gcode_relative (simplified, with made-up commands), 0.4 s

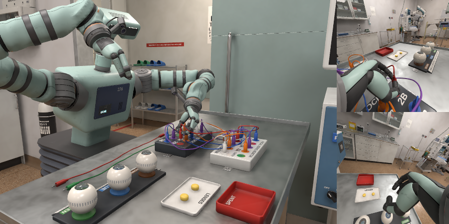R 477 -301 1136, 27 34 -90, 77 -64 -1, 11, tips 15 23 91, 15 56 92, 6 36 62. L 472 -40 931, -31 -58 -75, -88 48 -1, 1, tips 16 -30 90, 15 -49 91, 5 -38 53. Base. Camera 887 -785 1194, -52 83 -21, 85 53 0

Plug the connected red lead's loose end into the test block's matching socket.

T2 G91 G1 X-2.0 Y-0.1 Z-11.4 A0.1 B-0.3 C0.0 S0.0
